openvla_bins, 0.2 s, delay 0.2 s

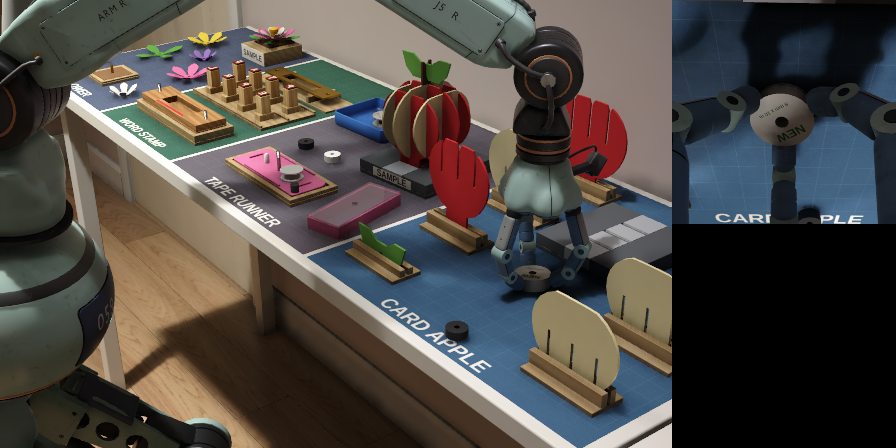R 235 56 1190, 3 89 45, 8 45 -89, 36, tips 0 -26 146, 21 13 146, -24 14 146. Base. Camera 613, -4 -89 -45

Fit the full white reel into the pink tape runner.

127 109 119 128 122 125 36 128 128 128 128 128 128 128 128 128 128 128 128
